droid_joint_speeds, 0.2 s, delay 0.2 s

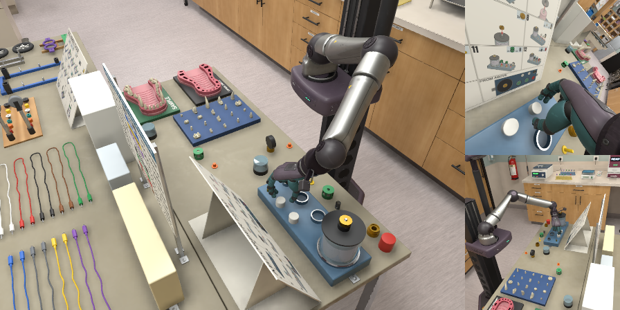R joints -85 67 -50 64 10 71 102, 433 443 88, 0 0 -100, 64 -77 0, 40, tips 15 19 124, 24 74 125, 6 75 125, -10 41 62, -21 39 57. Torso joints 677. Base. Camera 793 1080 923, -23 -70 -67, -94 35 -5

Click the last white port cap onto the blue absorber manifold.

[0.00, 0.06, 0.03, -0.03, 0.02, -0.01, 0.05, 0.59, 0.000, 0.000, 0.000, 0.000, 0.000, 0.000, 0.000, 0.000, 0.000, 0.000, 0.002, 0.005, 0.000, 0.000, 0.000, 0.000, 0.000, 0.000, 0.00]
